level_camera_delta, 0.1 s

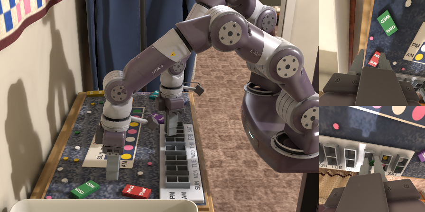R 36 611 1121, -1 100 1, -35 -1 94, 15. L -114 576 848, -9 100 -1, 0 1 100, 40. Base. Camera 1466, 0 43 90, 100 0 0

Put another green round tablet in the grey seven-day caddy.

R504502446499500500498 L500500500 B500500500
